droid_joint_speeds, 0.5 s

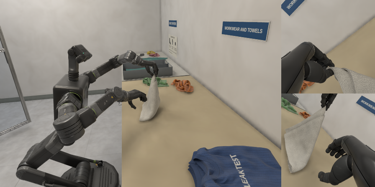R joints 135 77 -112 136 72 -33 38, 454 -162 974, 34 32 -88, 70 54 46, 52, tips 15 13 124, 21 81 125, 4 81 125, -12 81 121, -28 83 109. L joints 120 32 -81 101 57 -78 65, 610 76 1069, 37 -4 -93, -92 10 -37, 0, tips 14 -38 125, 22 -52 126, 4 -48 125, -12 -47 122, -27 -49 109. Torso joints 164. Base. Camera 371 -1199 1458, 9 92 -37, 99 -12 -6

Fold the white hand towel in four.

[0.01, 0.06, 0.01, -0.12, 0.28, -0.04, -0.11, 0.45, 0.000, 0.000, 0.000, 0.000, 0.000, 0.000, 0.000, 0.000, 0.000, 0.000, 0.000, 0.000, 0.000, 0.000, 0.000, 0.12, 0.05, 0.10, 0.03, -0.09, 0.09, -0.06, 1.00, 0.000, 0.000, 0.000, 0.000, 0.000, 0.000, 0.000, 0.000, 0.000, 0.000, 0.000, 0.000, 0.000, 0.000, 0.000, 0.000, 0.000, 0.000, 0.000]
